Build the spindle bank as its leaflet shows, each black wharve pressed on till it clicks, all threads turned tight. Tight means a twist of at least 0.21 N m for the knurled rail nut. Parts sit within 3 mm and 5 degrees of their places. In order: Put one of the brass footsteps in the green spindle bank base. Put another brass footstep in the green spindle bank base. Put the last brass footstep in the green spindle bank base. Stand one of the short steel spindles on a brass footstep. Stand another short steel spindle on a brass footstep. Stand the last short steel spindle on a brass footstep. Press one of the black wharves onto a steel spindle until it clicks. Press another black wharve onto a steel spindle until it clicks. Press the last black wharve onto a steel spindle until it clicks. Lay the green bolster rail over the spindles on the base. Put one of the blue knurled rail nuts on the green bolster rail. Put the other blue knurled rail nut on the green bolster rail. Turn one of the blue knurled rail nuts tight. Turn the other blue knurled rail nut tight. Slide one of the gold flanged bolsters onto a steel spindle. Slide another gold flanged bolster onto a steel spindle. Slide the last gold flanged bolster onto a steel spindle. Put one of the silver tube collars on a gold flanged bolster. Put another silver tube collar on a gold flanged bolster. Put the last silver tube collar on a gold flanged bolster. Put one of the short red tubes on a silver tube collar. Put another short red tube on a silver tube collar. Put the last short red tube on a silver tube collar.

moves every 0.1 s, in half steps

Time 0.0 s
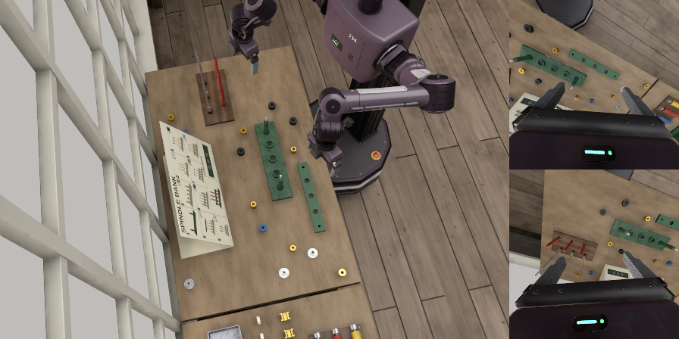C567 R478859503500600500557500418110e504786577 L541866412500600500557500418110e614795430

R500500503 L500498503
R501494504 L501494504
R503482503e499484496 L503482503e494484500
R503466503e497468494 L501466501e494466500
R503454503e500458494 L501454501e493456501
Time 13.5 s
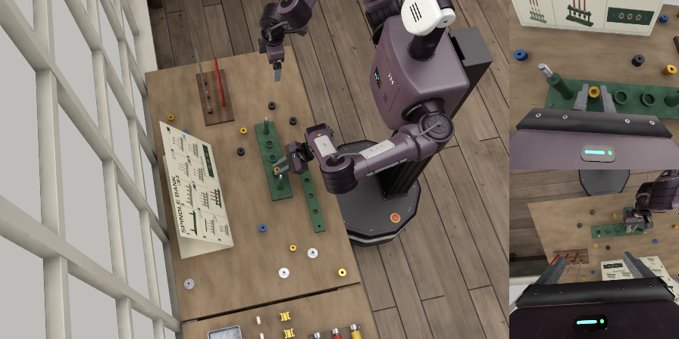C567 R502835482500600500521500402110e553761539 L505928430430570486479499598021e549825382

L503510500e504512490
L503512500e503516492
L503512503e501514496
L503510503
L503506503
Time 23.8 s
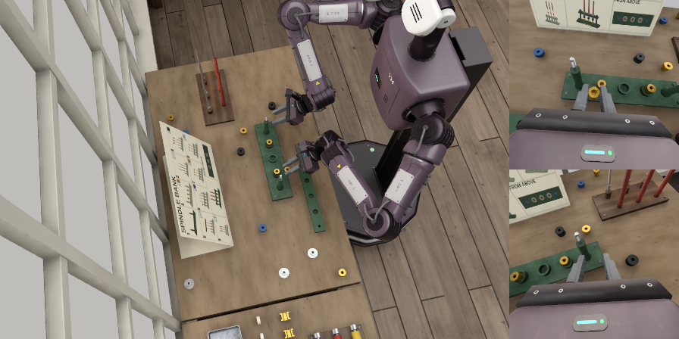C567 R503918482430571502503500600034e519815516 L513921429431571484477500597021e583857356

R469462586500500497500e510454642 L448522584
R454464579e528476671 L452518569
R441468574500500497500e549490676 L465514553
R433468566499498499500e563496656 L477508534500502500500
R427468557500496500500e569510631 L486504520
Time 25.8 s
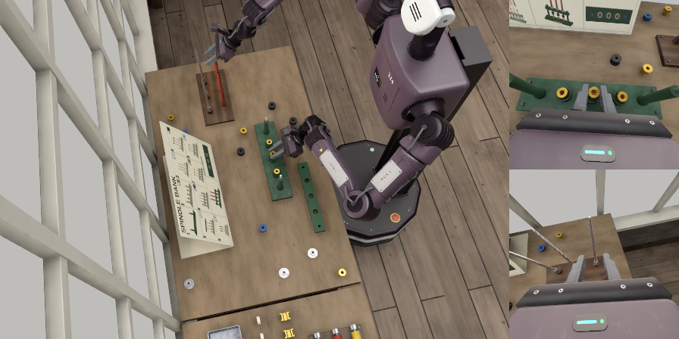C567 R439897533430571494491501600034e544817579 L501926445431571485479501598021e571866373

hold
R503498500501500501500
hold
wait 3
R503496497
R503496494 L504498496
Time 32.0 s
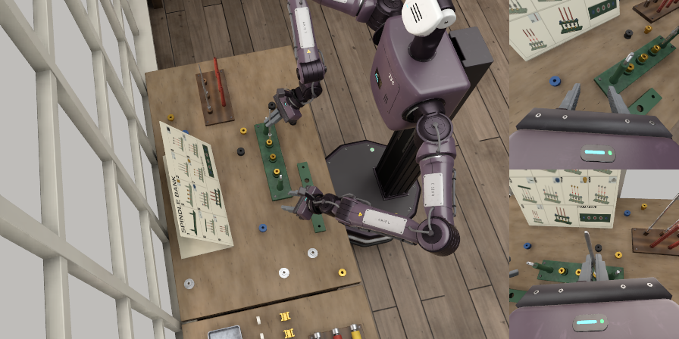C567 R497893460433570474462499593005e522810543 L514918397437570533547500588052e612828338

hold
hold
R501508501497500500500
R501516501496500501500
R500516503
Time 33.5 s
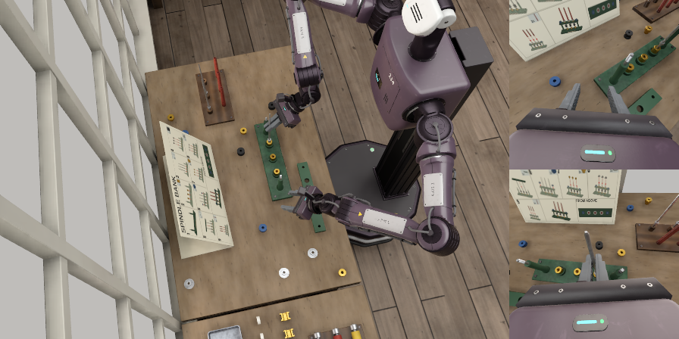C567 R497902460433569472462500593005e521815543 L514918397437570533547500588052e612828338

hold
hold
hold
hold
R507496504
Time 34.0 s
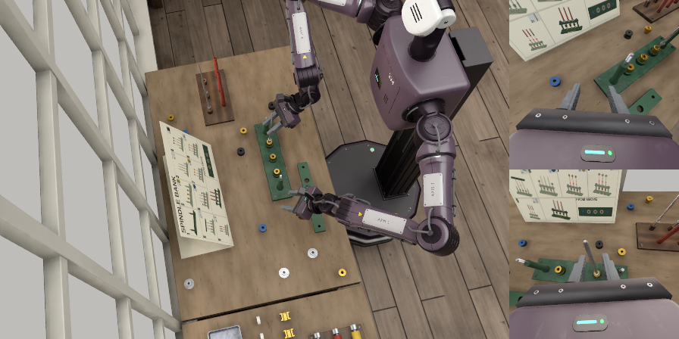C567 R497902460434570473462501593030e521815543 L514918397437570533547500588052e612828338

R525492512e500496500
R542488526e501492507
R536486551500504500500
R515486572500508500504 L503498503
R476488576501510499500
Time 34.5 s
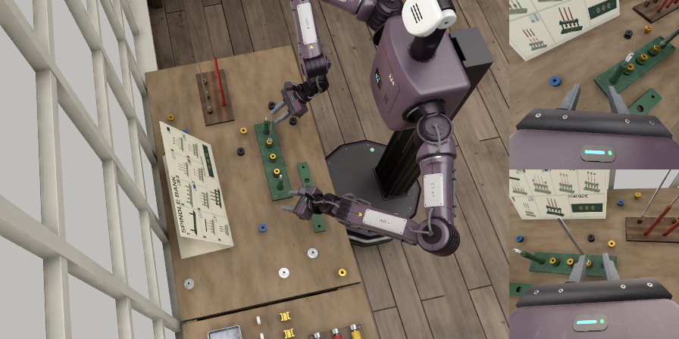C567 R503899472433570475466501594030e524813551 L515918396437570533547500588052e612828338

R441490571501510499500
R421492560500508500500
R415492550500506500500e536510560
R412492544501506499500
R410496543501506499500
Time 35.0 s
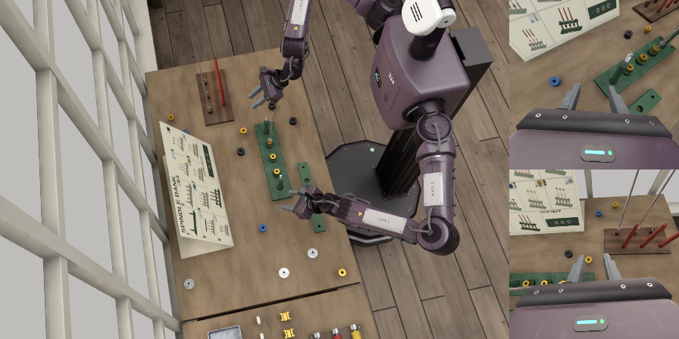C567 R480898486432571481473500596034e534813569 L514918397437570533547500588052e612828338

R408494537500506500500
R408496537
R409496536499504501500
R413496537499506501500
R427498532e486498483
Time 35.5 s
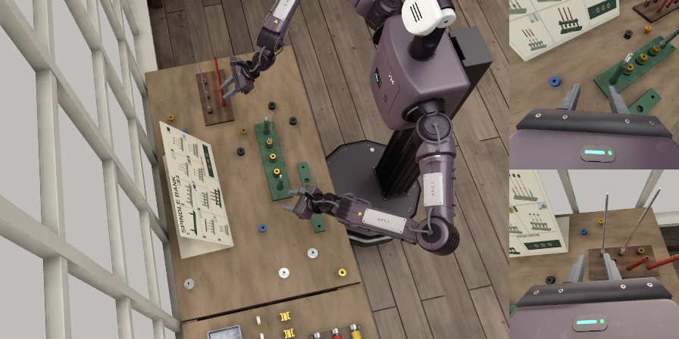C567 R455897496431571484477500597034e535814569 L514918397437570533547500588052e612828338

R445498523500502500500
R463496517500502500500
R477496511
R487498507
R496498504
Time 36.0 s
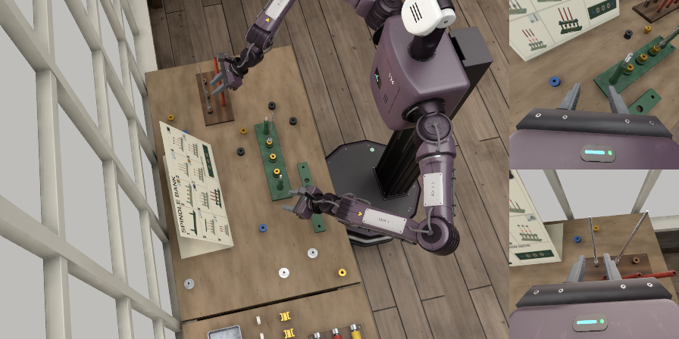C567 R446897499431571484478501598034e533813567 L514918397437570533547500588052e612828338

R500500503
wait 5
R503498500
hold
hold
hold
R484510496501502501500
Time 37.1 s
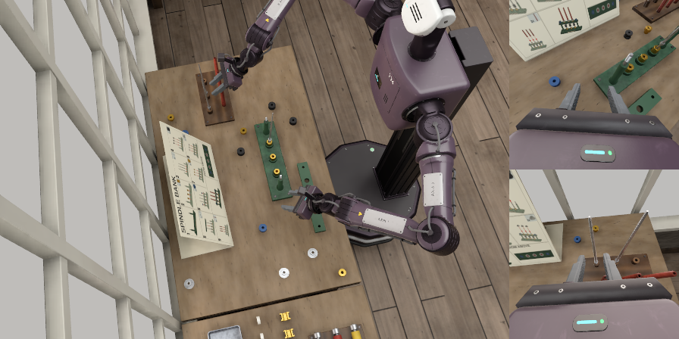C567 R446897499431571485478500598034e533813567 L514918397437570533547500588052e612828338

R468522493
R462528490
R466524491500500500466
R479516495
R490506498499500501500
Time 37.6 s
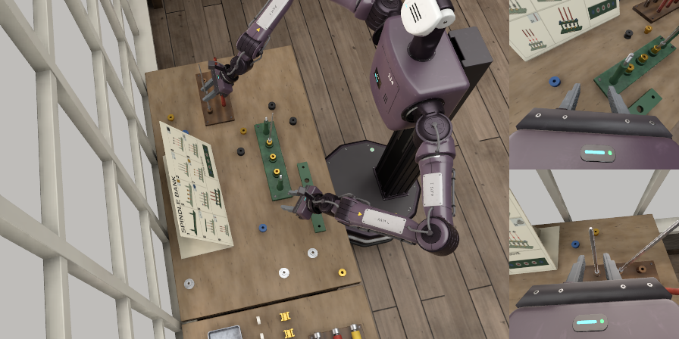C567 R437904497431571485479500598034e528817560 L514918397437570533547500588052e612828338

R496500501
hold
R503500503
hold
hold
hold
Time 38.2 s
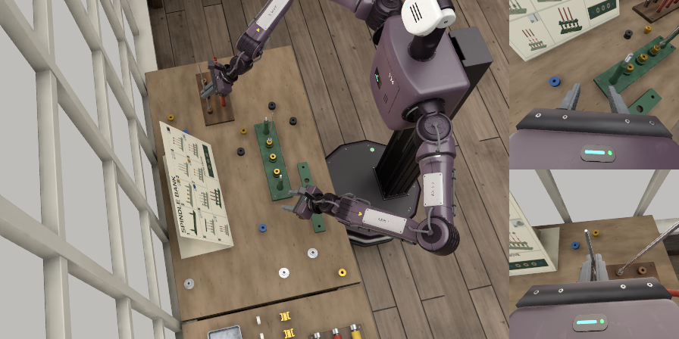C567 R437904497430570485479500598005e528817559 L514918397437570533547500588052e612828338

R501474501
R504448499
R517434486500498500500e504466501
R536440471e504472501
R554456455500498500500e503478497
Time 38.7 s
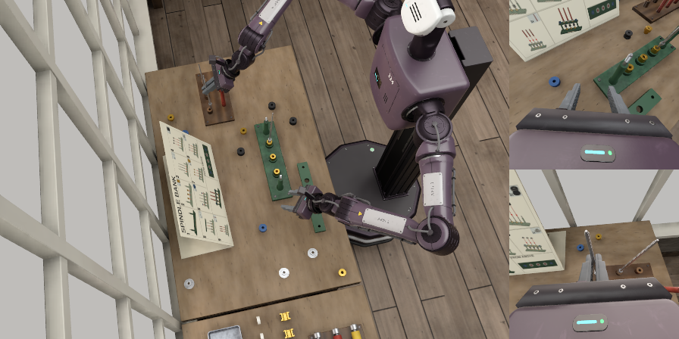C567 R439894495431570485478500598005e530812561 L514918397437570533547500588052e612828338

R569474441500496500500
R573480434500496500500
R573478432500496500500
R570474432500496500500
R569472433
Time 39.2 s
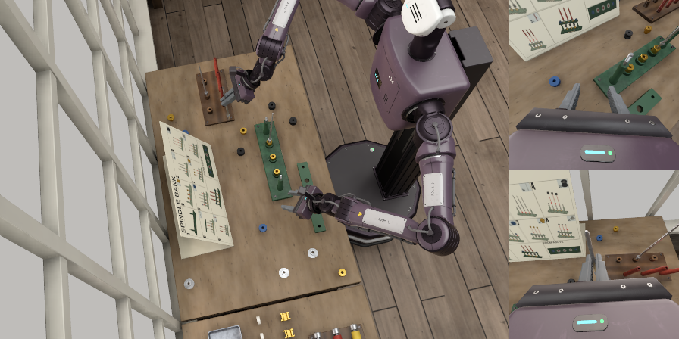C567 R459886476431570482474500597005e528808557 L514918397437570533547500588052e612828338

R569470433499498499500e482480450
R569470433e482476442
R569472433500498500500
R573476434500496500500
R574490439500496503500
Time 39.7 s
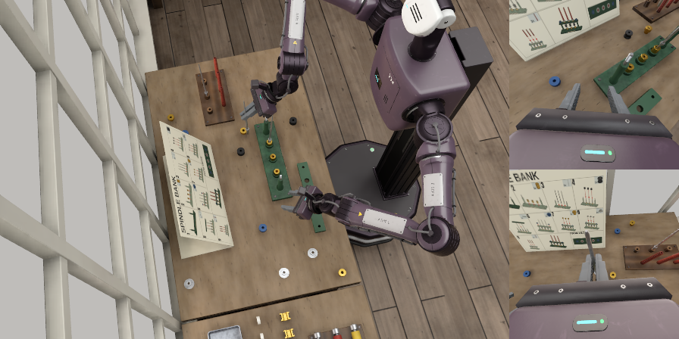C567 R478878457432570480472501596005e523803542 L514918397437570533547500588052e612829338

R579506443500496503500
R577530453499494501500
R571546464497492503500
R555552477499490501500e492522460
R538548488499490501500
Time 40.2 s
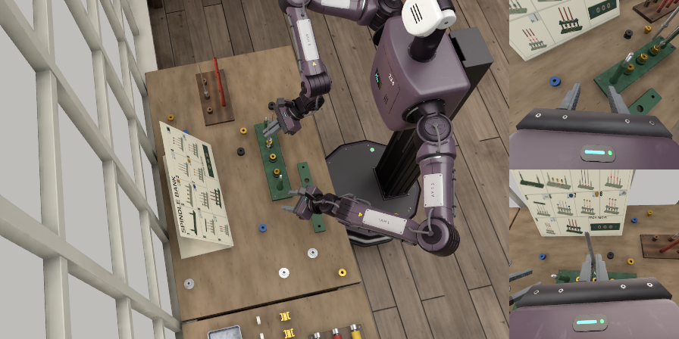C567 R496886445432569475467501594005e520806525 L515918396437570533547500588052e612828338

R524536496
R514524500500496500500
R508514503
R506506503500498500500
R504500501
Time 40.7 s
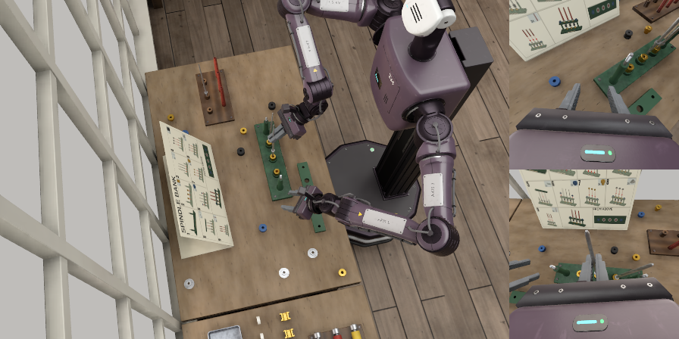C567 R500894444433568472462501593005e519809524 L514918397437570533547500588052e612828338

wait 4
R501498504
hold
hold
hold
R501506501
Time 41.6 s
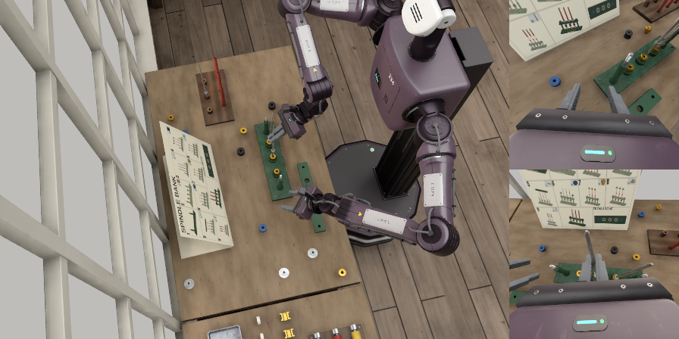C567 R500893444433568472462501593005e519809524 L514918397437570533547500588052e612828338

R501514501501500501500
R501514501
R501512501
R501520504
R501530504
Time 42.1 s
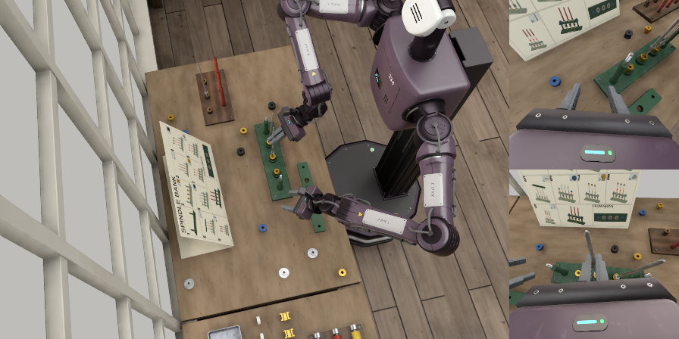C567 R500898444432568473462500593005e519812523 L514918397437570533547500588052e612828338

R500524503
R501512501
hold
hold
R501500501500500500525
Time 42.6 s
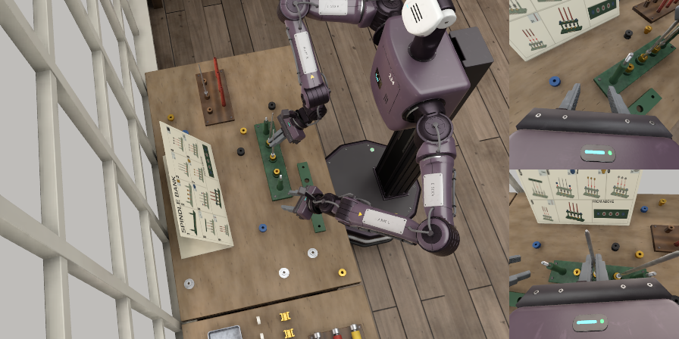C567 R500902444432568473462500593005e519814522 L515918397437570533547500588052e612828338

hold
hold
hold
hold
R503498503
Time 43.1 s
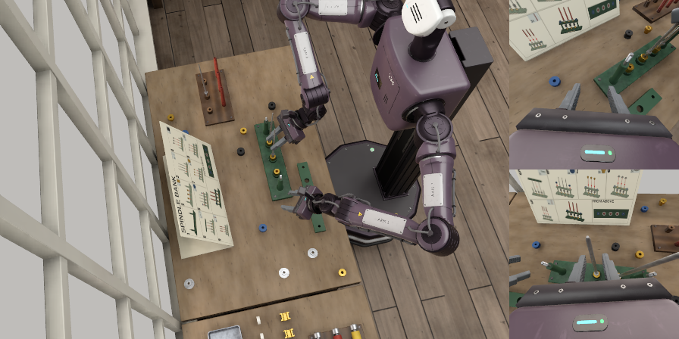C567 R500902444433569473462500593030e519814522 L514918397437570533547500588052e612828338

R507496504
R527492513
R546488527
R546488556e501492524
R530490585501502499504e505482559
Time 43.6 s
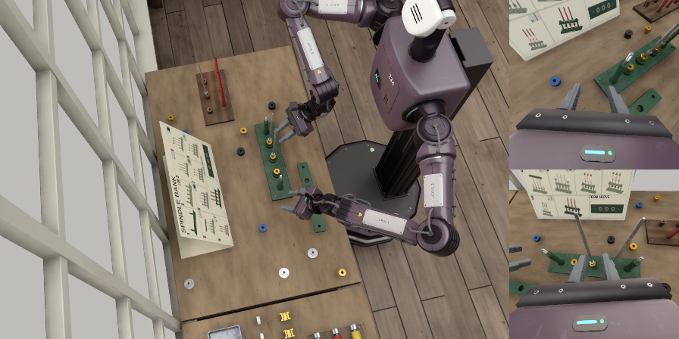C567 R507900450433569472462500593030e519813524 L515918396437570533547500588052e612828338

R502492602e514476603
R475496603500504497500e529472630
R454496596500504497500e546478642
R441494586500502497500e559506646
R433494577e570532638
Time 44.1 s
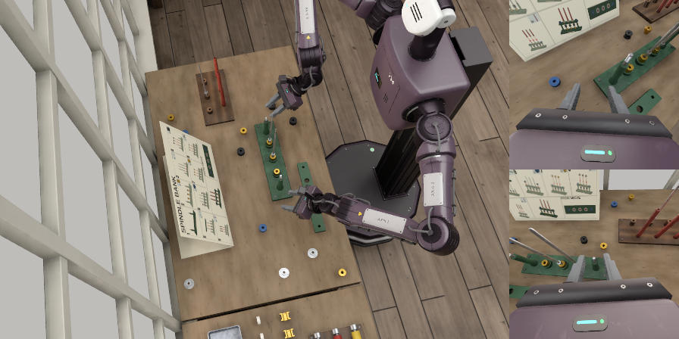C567 R497899478434571475465500594034e529809559 L514918397437570533547500588052e612828338

R424496574501502499500e571544610
R417496570e558528574
R413496565501500499500e543514547
R413496560e531514532
R412496558e518512519
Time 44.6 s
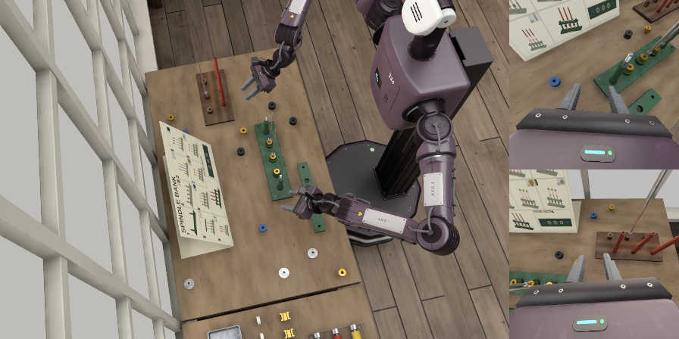C567 R474898496434572476466500594034e543816579 L514918397437570533547500588052e612828338

R412496558500500500500e508508509
R413496560e501504501
R414494558e496500496
R417494558e493502493
R431494550499500501500e487502490
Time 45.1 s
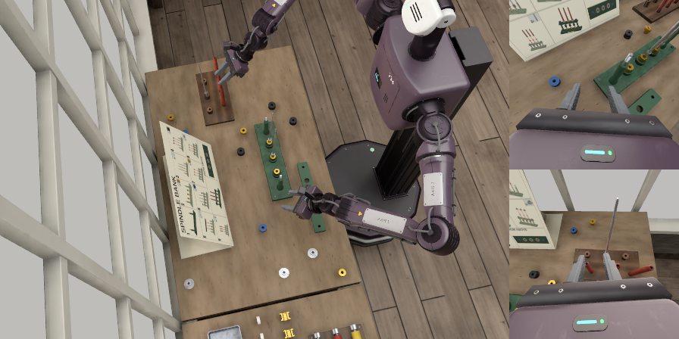C567 R449897512434572476466500594034e544818580 L514918397437570533547500588052e612828338

R450496538e490496490
R467496526500502503500
R481496515
R491498508
R496498504
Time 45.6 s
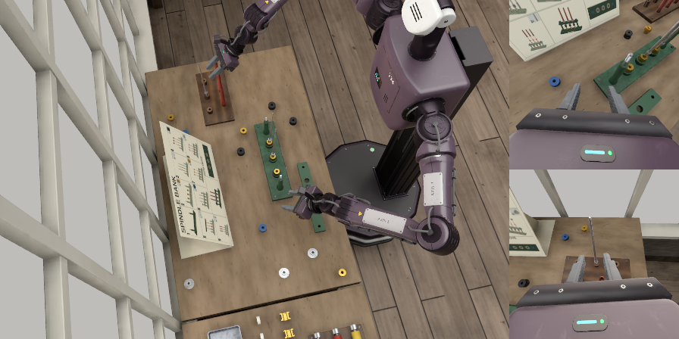C567 R442897517434571476466500594034e543817578 L514918397437570533547500588052e612828338

R500500503
hold
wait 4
R503498497
hold
hold
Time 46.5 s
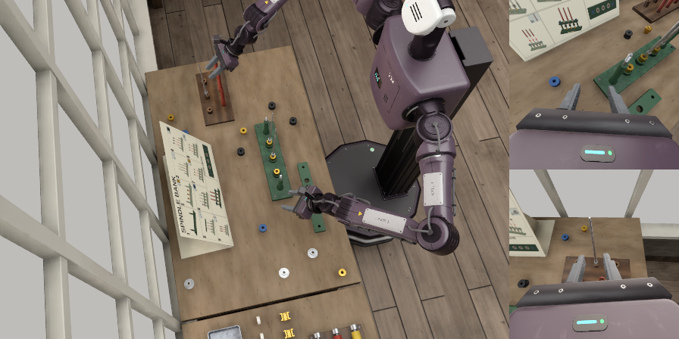C567 R442897517434571476466500594034e543817578 L514918397437570533547500588052e612828338

hold
R486510494
R468522487
R462528484
R468526487500500500466
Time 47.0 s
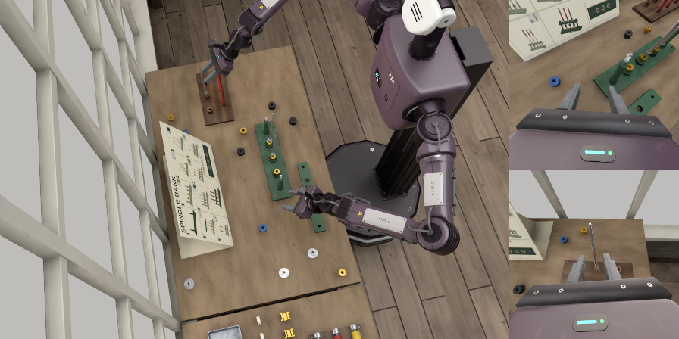C567 R436901515434571476466500594034e537819573 L514918397437570533547500588052e612828338

R479516493
R490506496
hold
R501498501
hold
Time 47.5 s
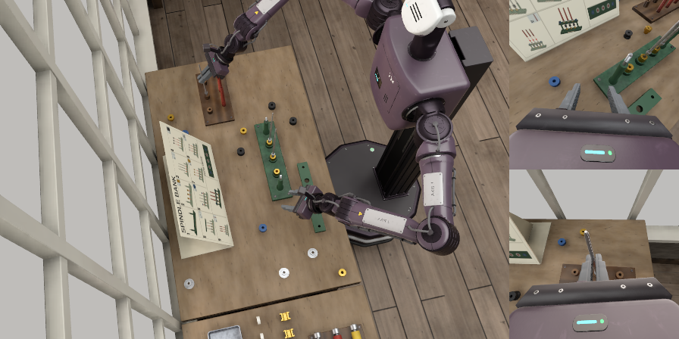C567 R433904514434571476466500594005e535820570 L515918397437570533547500588052e612828338

hold
hold
hold
R501470499
R501442496499500501500
R510422482
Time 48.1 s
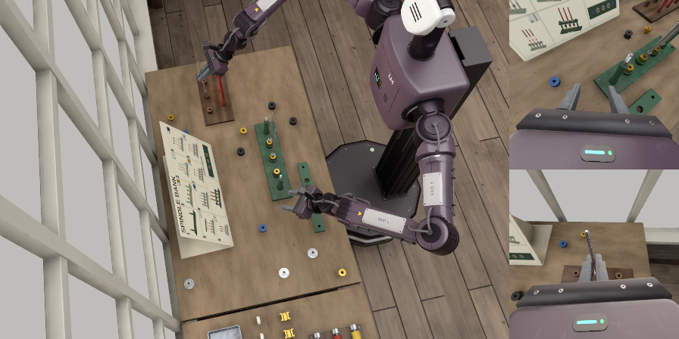C567 R433898513434571476466500594005e536818571 L514918397437570533547500588052e612828338

R523420466
R539438443500502500500e496468490
R550462423
R556476412
R559482412500502500500
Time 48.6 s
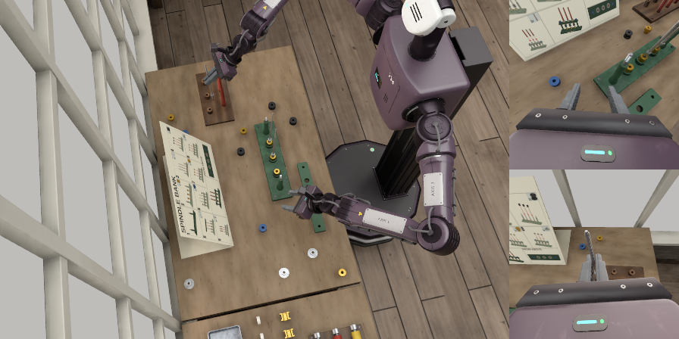C567 R443884496433571477467500594005e535812569 L514918397437570533547500588052e612828338

R561486413
R562488415500502500500
R562490415500502500500e468486444
R563490413500504503500
R562488415
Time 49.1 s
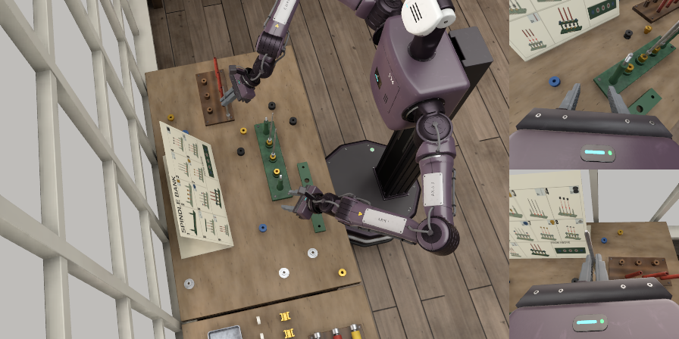C567 R460881472432570478470500595005e528809557 L514918397437570533547500588052e612828338

R562490415500504500500
R562490415500504500500
R563490416499504501500e476490404
R565490417499504501500
R565492420500506503500
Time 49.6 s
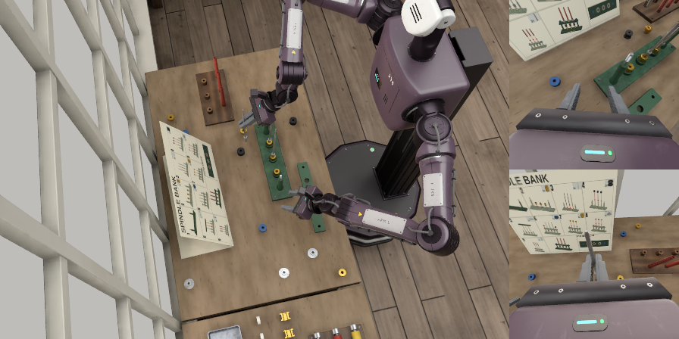C567 R476879448430569480473500596005e521806533 L514918397437570533547500588052e612829338

R570502423499506501500e499486387
R573512426500506500500e514468380
R576530440e527462382
R576546457500504500500e535468390
R563548478499504499500e531484417
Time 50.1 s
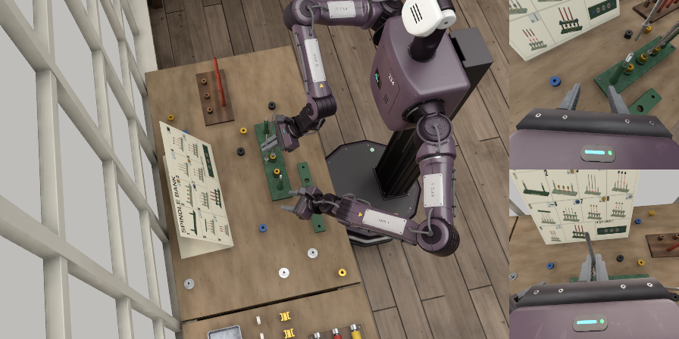C567 R494883431429569484477499597005e525799501 L514918396437570533547500588052e612828338

R544542493e518506449
R530532502
R518522504
R511512503
R507504502
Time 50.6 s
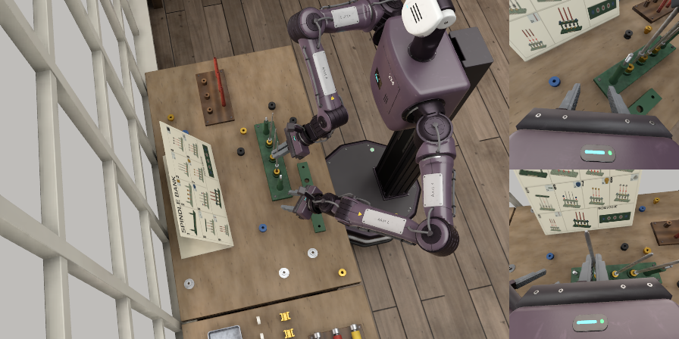C567 R503893429430569484478500598005e528801494 L514918397437570533547500588052e612828338

R504500501
hold
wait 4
R501498504
hold
hold
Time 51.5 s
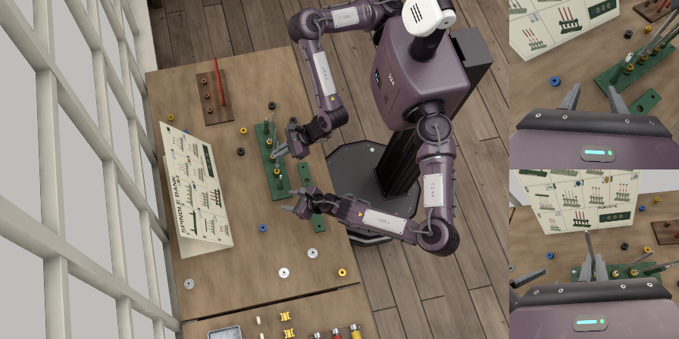C567 R503894429430569484478500598005e528801494 L514918397437570533547500588052e612828338

hold
R501508504500502500500
R501516504
R503514503
R501512501
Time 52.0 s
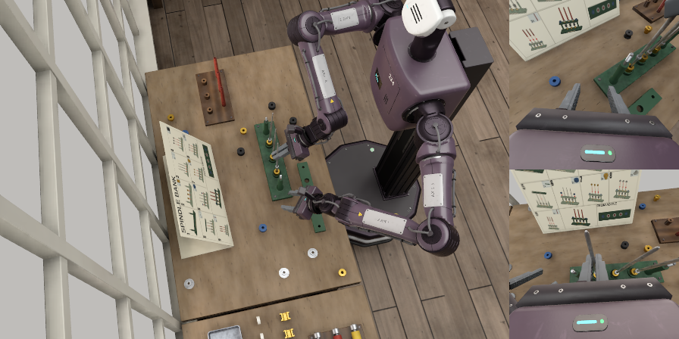C567 R503896429429569485479500598005e528803493 L514918397437570533547500588052e612828338

R503522503
R503530503
R501524504
R501512504
hold
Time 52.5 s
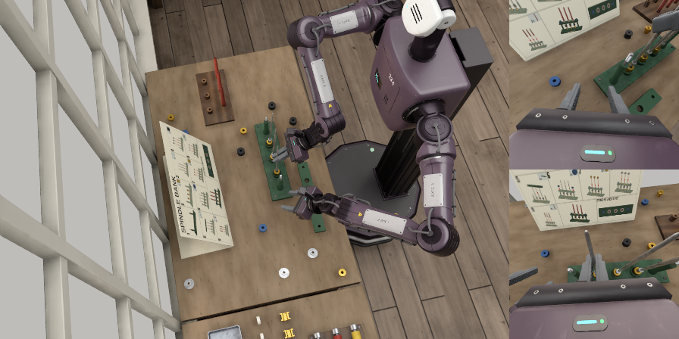C567 R503902429429569485479500598005e527806491 L514918397437570533547500588052e612828338

R503500503
hold
hold
R503500503501500499525
hold
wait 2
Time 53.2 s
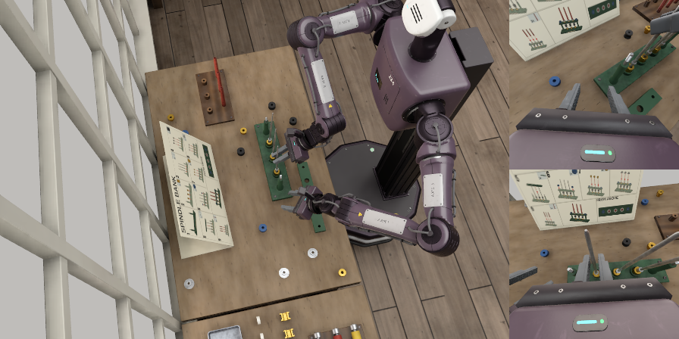C567 R503902429430569485479500598022e527807491 L514918397437570533547500588052e612828338

hold
hold
R514496506
R538492510
R556480521499498501500e510484487
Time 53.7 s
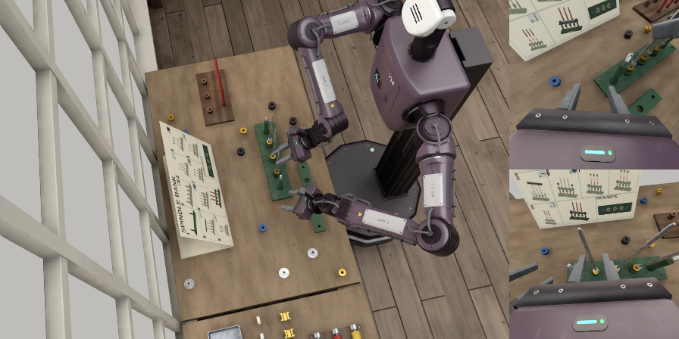C567 R507902430430570485479500598030e528806490 L514918397437570533547500588052e612828338

R567466535499492504500e521446488
R557456553499484504522e521426507
R530450571500478506500e509420547
R505456582499472504500e495426592
R492472589500468500500e484442636
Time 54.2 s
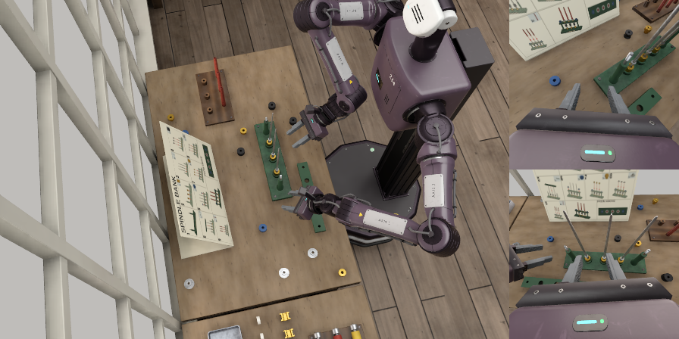C567 R518891445431567472463500593051e531788499 L515918396437570533547500588052e612828338

R490496588501470499500e483468651
R495522575503474497500e488492637
R501538564501478496500
R506546550501484496500e493526602
R511552540501490496500e486568606
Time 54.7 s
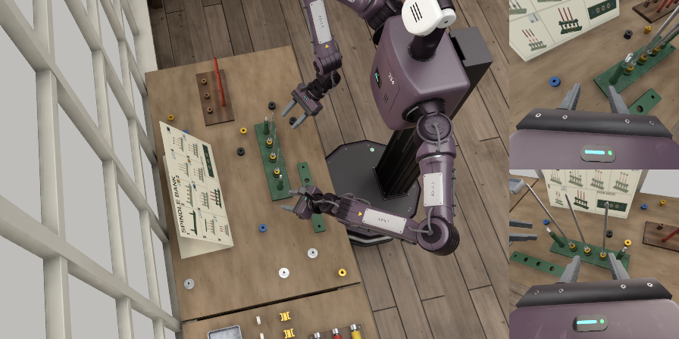C567 R516897464440569459443500582052e528787534 L514918397437570533547500588052e612828338

R512560538503492494500e491616637
R514568543e512646650
R516574548503498497500e537648632
R518578553e550630602
R518576553500500500500e554608576
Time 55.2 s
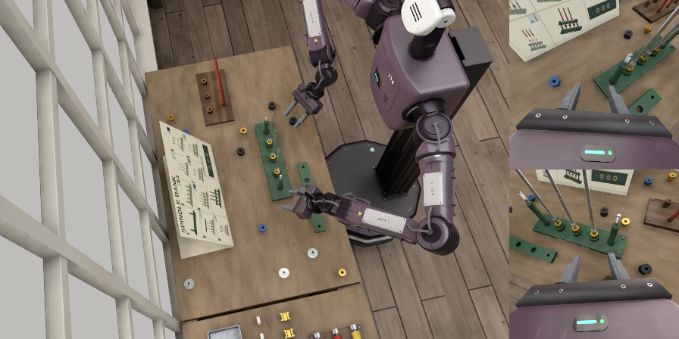C567 R520916476444572459441500581052e533822568 L514918397437570533547500588052e612828338

R512564550500500503500e549578550
R508546540499500504500e542552537
R505530528e528528523
R504520518e520520514
R501508510e511508509
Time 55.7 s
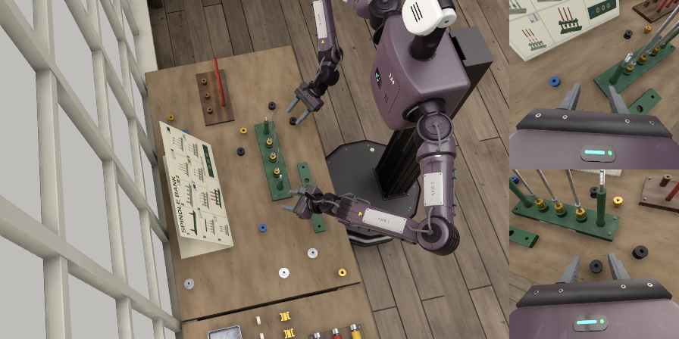C567 R522928486443571459442499581052e543835578 L514918397437570533547500588052e612828338

R503504506e508506506
R503500500
R503500500
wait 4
R503500500
hold
hold
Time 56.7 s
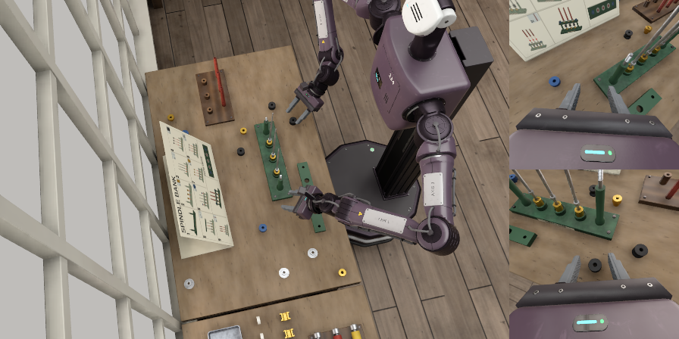C567 R522929487443571459442500581052e544836578 L514918397437570533547500588052e612828338

R503498500499500501500
hold
R503504500
R500522500500498500500e501518496
R500540500497498500460e502530493
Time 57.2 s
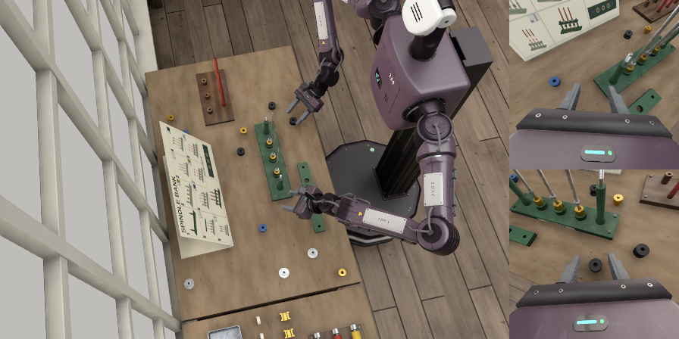C567 R522931486443571459441500581052e544838578 L514918397437570533547500588052e612828338

R501540501497498500460e500528492
R501526501500498500460e503520494
R503512500
R503502500500500500460
R501498501499500501465
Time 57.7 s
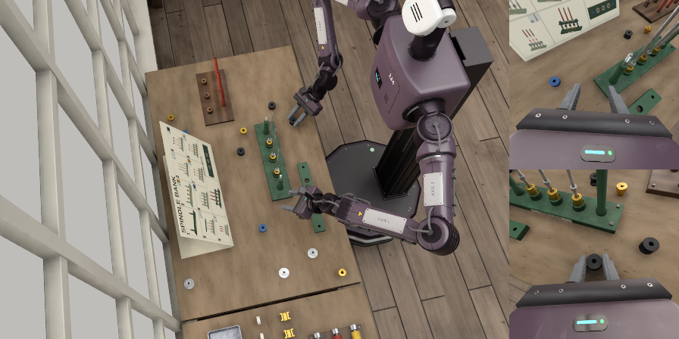C567 R522937486443571457440500580029e545842577 L514918397437570533547500588052e612828338

hold
hold
hold
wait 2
R499474496500502500500e515496516
R494448491501504499500e531492529
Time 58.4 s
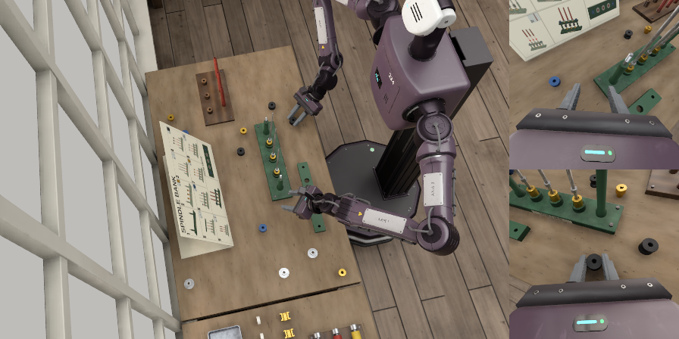C567 R522935486443570457441501580029e546842578 L514918397437570533547500588052e612828338

R486428483501508499500e534492529
R478416471500508500500e517486517
R475412466501508499500e497482503
R475414463501506499500e482478493
R481422469500506497500
